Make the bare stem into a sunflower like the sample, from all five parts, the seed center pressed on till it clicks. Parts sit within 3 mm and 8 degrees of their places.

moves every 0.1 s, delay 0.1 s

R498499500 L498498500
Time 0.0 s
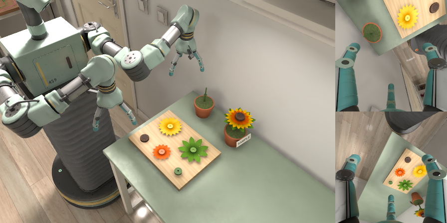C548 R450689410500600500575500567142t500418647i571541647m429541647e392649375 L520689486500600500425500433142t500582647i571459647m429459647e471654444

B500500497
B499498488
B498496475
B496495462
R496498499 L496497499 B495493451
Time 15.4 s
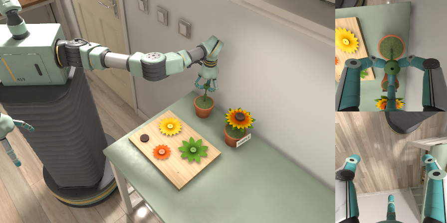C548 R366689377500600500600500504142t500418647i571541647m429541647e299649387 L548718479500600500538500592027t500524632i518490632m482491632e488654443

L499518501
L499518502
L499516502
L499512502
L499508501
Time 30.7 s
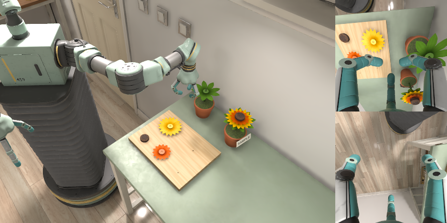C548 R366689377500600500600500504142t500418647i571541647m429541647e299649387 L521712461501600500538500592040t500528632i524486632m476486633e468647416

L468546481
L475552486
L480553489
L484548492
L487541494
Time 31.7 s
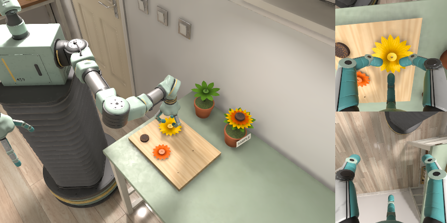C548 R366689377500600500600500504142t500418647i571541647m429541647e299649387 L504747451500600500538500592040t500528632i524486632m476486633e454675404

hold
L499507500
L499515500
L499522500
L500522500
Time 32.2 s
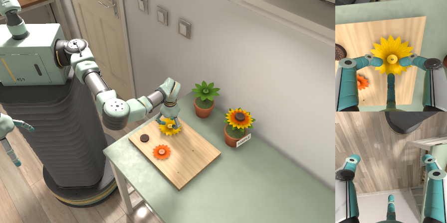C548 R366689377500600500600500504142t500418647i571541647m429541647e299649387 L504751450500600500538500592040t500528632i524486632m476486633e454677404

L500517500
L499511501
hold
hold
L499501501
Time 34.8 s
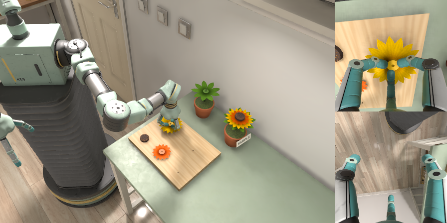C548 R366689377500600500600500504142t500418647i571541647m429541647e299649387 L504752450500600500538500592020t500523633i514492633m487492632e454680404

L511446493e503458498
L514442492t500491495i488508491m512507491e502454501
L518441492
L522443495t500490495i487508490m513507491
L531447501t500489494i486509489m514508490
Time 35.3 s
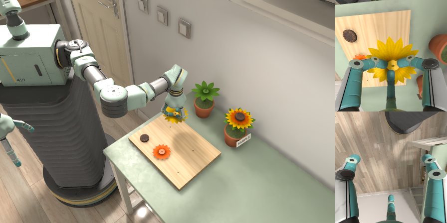C548 R366690377500600500600500504142t500418647i571541647m429541647e299650387 L511727446500600500538500592020t500523633i514491633m487492632e455661404

L538455509
L545467518
L549478523
L545488525
L538494523
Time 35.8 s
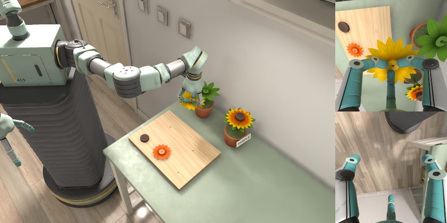C548 R366689377500600500600500504142t500418647i571541647m429541647e299650387 L528712451500600500538500592020t500523633i514491633m487492633e468649416

L528497519
L519498513
L510498508
hold
hold
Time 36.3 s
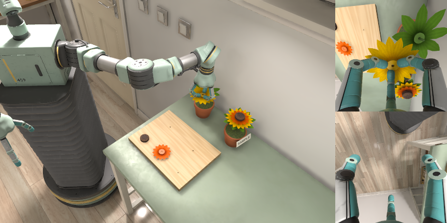C548 R366689377500600500600500504142t500418647i571541647m429541647e299650387 L541711458500600500538500592020t500523633i514491633m487492633e478650427

hold
hold
L501499508
L504500516
L507501525
L509502531
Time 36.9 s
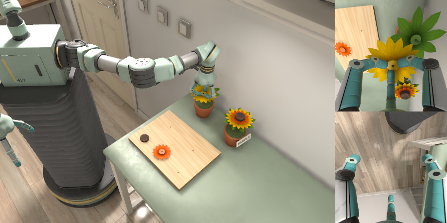C548 R366689377500600500600500504142t500418647i571541647m429541647e299650387 L542711460500600500538500592020t500523633i514491633m487492633e479650429

L510503535
L510503535
L509503531
L507504524
L503505515
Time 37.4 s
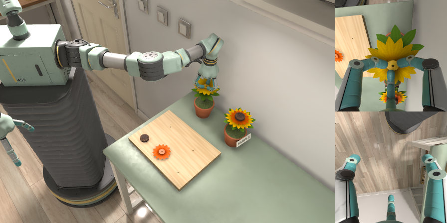C548 R366689377500600500600500504142t500418647i571541647m429541647e299650387 L546713475500600500538500592020t500523633i514491633m487492633e486651440

L501506508m514507489
L499505503
L499505502
L499504501
L499504502
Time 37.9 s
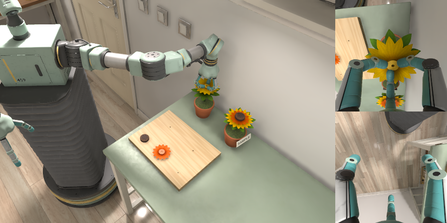C548 R366689377500600500600500504142t500418647i571541647m429541647e299650387 L548716478500600500538500592020t500523633i514491633m488491632e488653442

L499503501
L498503501
hold
hold
Lm512509490
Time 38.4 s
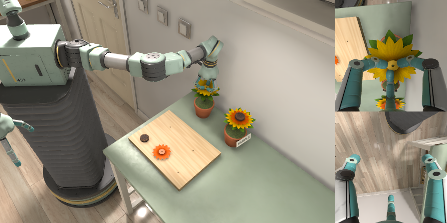C548 R366689377500600500600500504142t500418647i571541647m429541647e299650387 L548718478500600500538500592020t500523633i514491633m488490632e488654442

hold
hold
L499502501
L499505501
L499508501
L499509501
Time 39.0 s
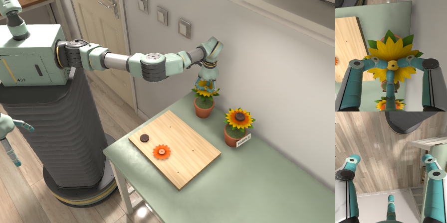C548 R366689377500600500600500504142t500418647i571541647m429541647e299650387 L548720478500600500538500592020t500523633i514491633m488491632e488655442

L499508501
L499505502
L499502501m511510491
hold
L499499501
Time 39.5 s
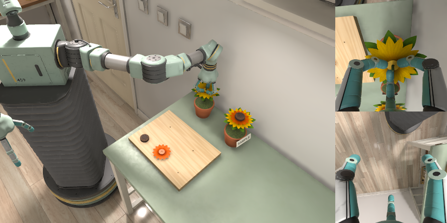C548 R366689377500600500600500504142t500418647i571541647m429541647e299650387 L548723478500600500538500592020t500523633i514491633m488491632e488657442

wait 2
Lt500495497i492505495m506505496
Lt500501500i499500500m501500500
Lt500502500i501499500m499499500
Lt500503500i503498500m497498500
Lt500504500i504498500m496498500
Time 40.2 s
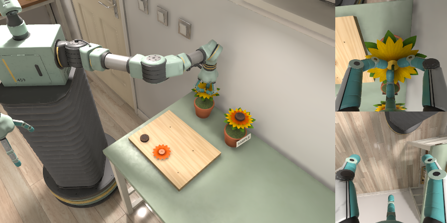C548 R366689377500600500600500504142t500418647i571541647m429541647e299650387 L548723478500600500538500592021t500524633i514491633m488491632e488657442

L499498501t500507500i510495500m490495500
Lt500507501i511494500m490496500
Lt500506502i511495500
Lt500504501i508496500m494499501
L499498501t500498500i502500501m498500501
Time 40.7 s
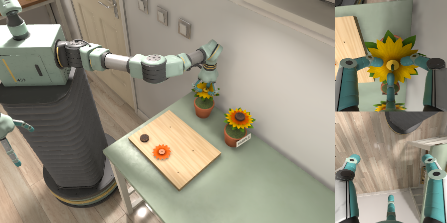C548 R366689377500600500600500504142t500418647i571541647m429541647e299650387 L548723479500600500538500592041t500531633i524486632m478486632e488657442

L499497501t500495499i491505497m507505497
L499495501t500487495i481511490m517510490
L498489501t500481489i474515481m524514481
L498482501t500502501i506497503m493496503
L498476501
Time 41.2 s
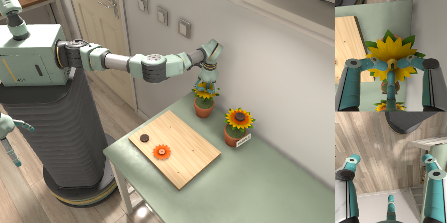C548 R366689377500600500600500504142t500418647i571541647m429541647e299650387 L548721478500600500538500592011t500519628i510494623m491495623e488656442

L497472499i516490511m484490510
L491473492
L482477480
L472484468
L464491459
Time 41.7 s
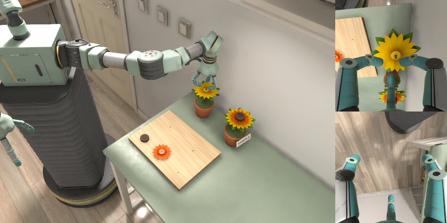C548 R366689377500600500600500504142t500418647i571541647m429541647e299650387 L545711476500600500538500592039t500528632i524486633m476486632e485650439

L460498455
L459502454
L460506455
L461511455
L462516456
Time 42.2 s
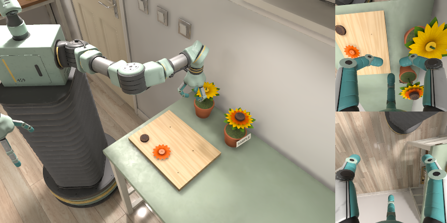C548 R366689377500600500600500504142t500418647i571541647m429541647e299650387 L528710455501600500538500592040t500528632i524486633m476486632e469648418

L462521457
L463525458
L465529460
L466533462
L467536463
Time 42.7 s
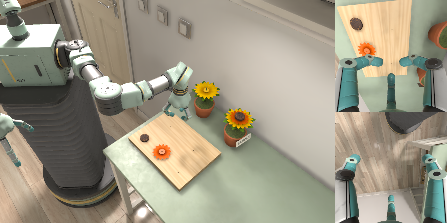C548 R366689377500600500600500504142t500418647i571541647m429541647e299650387 L514719437500600500538500592040t500528632i524486633m476486632e451657402

Re502501499 L468537464e461534482
L469537465
L472536469
L476534475
L483528482
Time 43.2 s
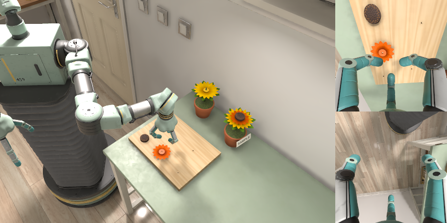C548 R366689377500600500600500504142t500418647i571541647m429541647e299650387 L498738418500600500538500592040t500528632i524486633m476486632e433673394

L490522489
L495514495
L498507499
hold
hold
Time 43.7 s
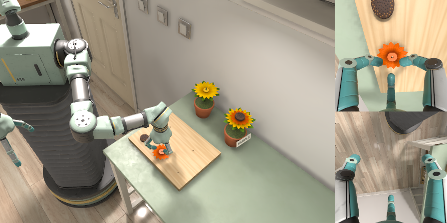C548 R366689377500600500600500504142t500418647i571541647m429541647e299650387 L494748413500600500538500592040t500528632i524486633m476486632e427682393

hold
L499506501
L499515500
L499521500
L500522501
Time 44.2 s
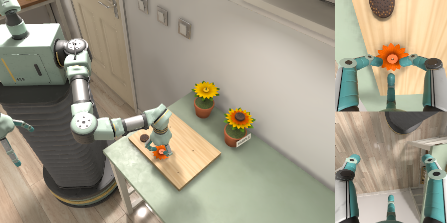C548 R366689377500600500600500504142t500418647i571541647m429541647e299650387 L494751413500600500538500592040t500528632i524486633m476486632e427684393

L500517501
L499511501
L499504501
hold
hold
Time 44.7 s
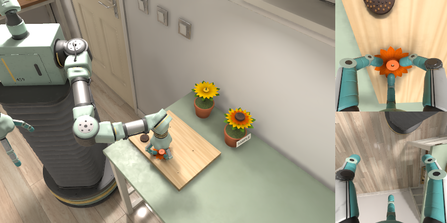C548 R366689377500600500600500504142t500418647i571541647m429541647e299650387 L494758412500600500538500592039t500528632i524486632m476486632e427690395

Lm499499501
hold
Lt500495501i497502501m503501501
Li496502501m503502501
Lt500495500
Lt500497499i496502500m504502500
Lt500502499i496502500m504502500
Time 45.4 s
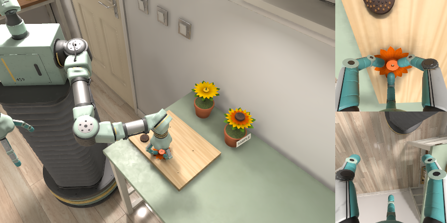C548 R366689377500600500600500504142t500418647i571541647m429541647e300650387 L494758412500600500538500592031t500523633i520488632m479488632e427691395

Lt500502500i496503501m504502501
Li496502501m503502501
Li496502501m503502501
Li500501500m504502500
Li501500500m504502500
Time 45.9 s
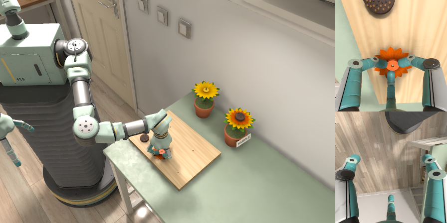C548 R366689377500600500600500504142t500418647i571541647m429541647e299650387 L494758412500600500538500592023t500524632i515491633m485491632e427691395

Lt500498500i499500500m500501500
Lt500495498i494503497m504503497
hold
L499496501m505503497
L499491501t500495498i494504496
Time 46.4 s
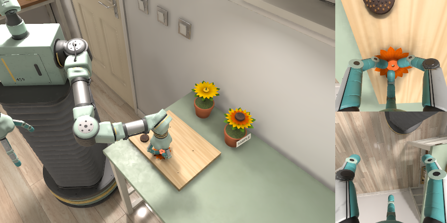C548 R366689377500600500600500504142t500418647i571541647m429541647e299650387 L494758412500600500538500592021t500523632i514492632m486492632e427691395

L501482503i493504496m506503496
L503474505t500494498i493505496m507504496
L508465510t500494497i492505495m508504495
L512459515t500493497i491506494m508505494
L518455521
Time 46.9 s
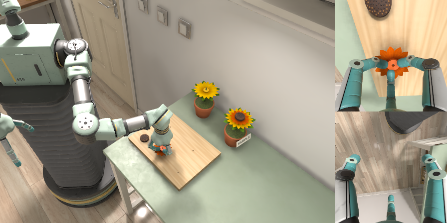C548 R366689377500600500600500504142t500418647i571541647m429541647e299650387 L495750414500600500538500592020t500523633i514492633m487492633e429684394

L523453525t500492496i490507493m509506493e530458505
L526453528t500491495i489507492m510506493
L527454529m511507492
L528456531t500490495i488508491
L530459533t500490494i487508490m512507491
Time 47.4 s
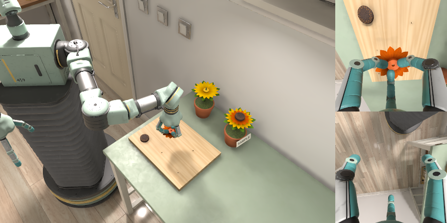C548 R366689377500600500600500504142t500418647i571541647m429541647e299650387 L505732423500600500538500592020t500523633i513492633m487492632e442666397

L532464535
L534468537t500489493i486509489m513508490
L536474539
L538479541
L539485542
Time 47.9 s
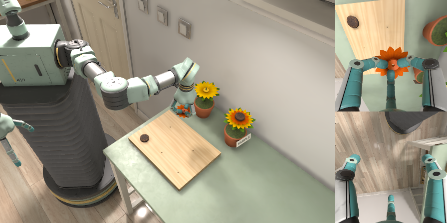C548 R366689377500600500600500504142t500418647i571541647m429541647e299650387 L521715440500600500538500592020t500523633i513492633m487492632e459652408

L538489541
L534494537
L529496532
L521498524
L515498517
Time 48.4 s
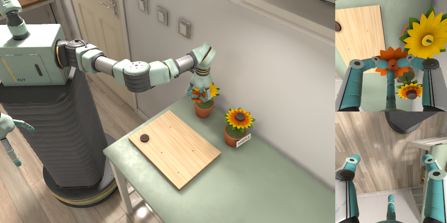C548 R366689377500600500600500504142t500418647i571541647m429541647e299650387 L538711457499600500538500592020t500523633i513492633m487492632e476650425

L508498510
hold
hold
hold
L501500509
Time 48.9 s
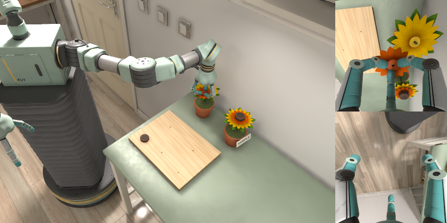C548 R366689377500600500600500504142t500418647i571541647m429541647e299650387 L542711462500600500538500592020t500523633i513492633m487492632e480650430

L505501519
L509502530
L510503536
L510504535
L508504530
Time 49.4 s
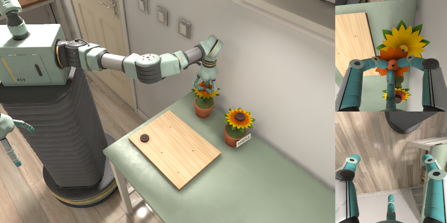C548 R366689377500600500600500504142t500418647i571541647m429541647e299650387 L545712470500600500538500592020t500523633i513492633m487492632e484651436

L505505519
L501506510
L499506503
L499505501
L499504501
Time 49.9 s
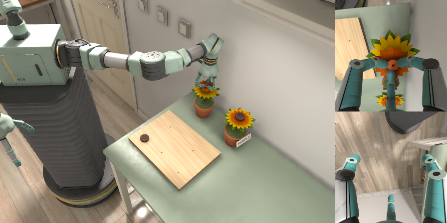C548 R366689377500600500600500504142t500418647i571541647m429541647e299650387 L547715478500600500538500592020t500523633i513492633m487492632e488653442

L499504502
L499503502
L499503501
L499504500
L498506501
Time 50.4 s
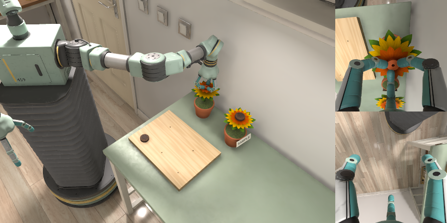C548 R366689377500600500600500504142t500418647i571541647m429541647e299650387 L548718479500600500538500592020t500523633i513492633m487492632e488654442

L499507501m513507491
L499506501
L499503501
hold
hold
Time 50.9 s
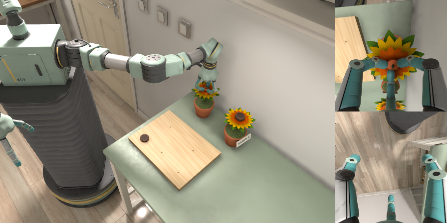C548 R366689377500600500600500504142t500418647i571541647m429541647e299650387 L548720478500600500538500592020t500523632i513491633m487491633e488656442

Lt500494497i493505495m507504496
Lt500499500i499500500m501500500
Lt500502500i501499500m499499500
Lt500503500i503499500m497499500
Lt500505500i504498500m496498500
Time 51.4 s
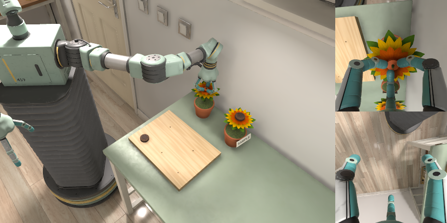C548 R366689377500600500600500504142t500418647i571541647m429541647e299650387 L548721478500600500538500592021t500523632i514491633m487491633e488656442

L499498501t500507500i510495500m490495500
Lt500510504i514492502m486493502
Lt500510505i515492502m486493502
Lt500508504i513493502m488494502
Lm491496501
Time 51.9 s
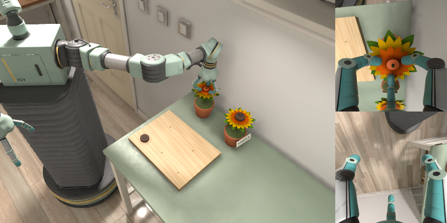C548 R366689377500600500600500504142t500418647i571541647m429541647e299650387 L547720478500600500538500592049t500533635i528484634m473484634e488656442

Lt500505501i506497500m494497501
Lt500503500i504498501
L499501502t500502499i503499501
Lt500501498i501500501m499499501
L499499502t500500498i500500501
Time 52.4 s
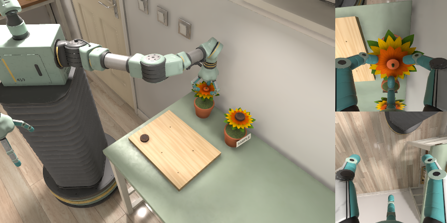C548 R366689377500600500600500504142t500418647i571541647m429541647e299650387 L548720478500600500538500592058t500536635i533481634m468481634e488656442

L499496501i499501502m500500502
L499492501t500499500i498501502m501501502
L498488501t500499503i497502501m502502501
L497482501t500498502i497502499m503502499
L496476500t500498501
